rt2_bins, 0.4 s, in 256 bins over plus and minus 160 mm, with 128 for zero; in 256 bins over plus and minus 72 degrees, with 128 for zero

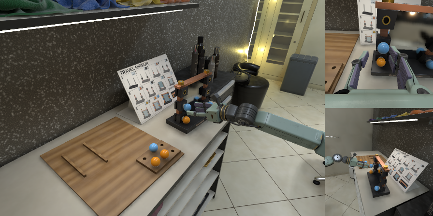R 798 -369 138, 94 -14 -31, -12 -99 6, 54. Base. Camera 445 393 625, 50 -71 -50, -81 -58 1

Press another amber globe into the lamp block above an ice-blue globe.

0 128 165 127 112 151 131 140 128 128 128
